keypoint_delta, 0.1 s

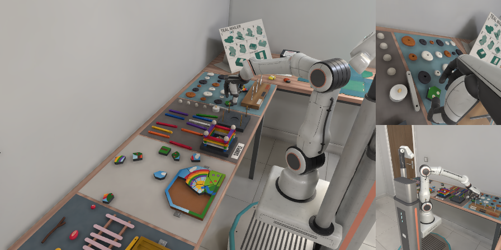R 219 764 1329, -9 100 2, -21 -3 98, 26, tips 24 33 154, 24 100 157, 9 62 105, -14 57 94, -31 56 85. Camera 787, -1 57 82, 100 1 0

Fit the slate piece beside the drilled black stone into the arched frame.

R500503499504500497503499506t500500501i500500500m500500500r500500499l501500500
